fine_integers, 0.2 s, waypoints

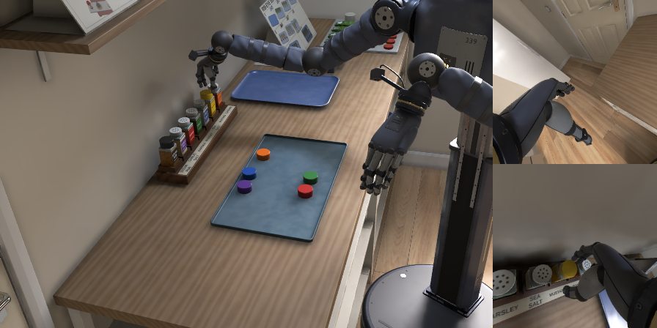R 278 -831 1025, 0 0 -100, -20 -98 0, 58, tips 15 12 124, 24 85 125, 6 85 125, -10 41 61, -22 40 55. L 565 83 1205, 0 0 -100, -100 0 0, 96, tips 15 12 123, 21 -106 124, 4 -106 125, -13 -107 122, -28 -104 102. Base. Camera 1422 618 1882, -56 -63 -54, -71 70 -7
27827,-83132,102535,31215,-3133,62,5794,1476,1176,12424,2382,8458,12549,583,8481,12500,-973,4116,6076,-2153,3985,5534,56535,8306,120536,22225,-22200,-24,9600,1511,1198,12309,2107,-10567,12423,400,-10621,12529,-1251,-10689,12155,-2813,-10439,10221,0,0,0

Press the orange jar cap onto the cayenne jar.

28273,-78435,103511,31287,-2843,3,5755,1485,1150,12423,2381,8246,12552,625,8267,12503,-979,4071,6254,-2140,3945,5675,56528,8411,120504,22219,-22194,-9,9600,1511,1198,12309,2107,-10567,12423,400,-10621,12529,-1251,-10689,12155,-2813,-10439,10221,-2,-8,-2
